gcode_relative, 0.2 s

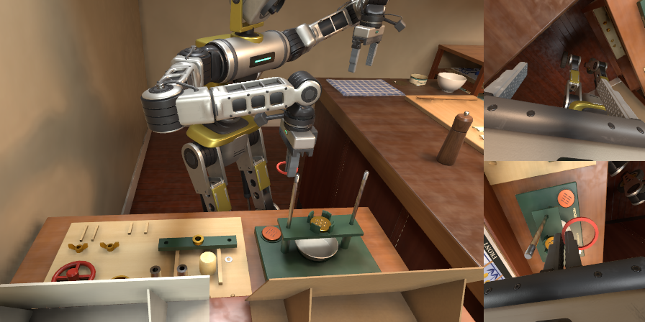R 414 -223 259, -1 1 -100, -81 59 1, 5. L 318 256 411, 0 0 -100, 0 -100 0, 110. Base. Camera 775 -802 703, -57 63 -54, 72 69 5

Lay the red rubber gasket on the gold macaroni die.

T1 G91 G1 X35.9 Y20.4 Z-4.6 A-0.3 B-0.1 C-0.7 S0.1
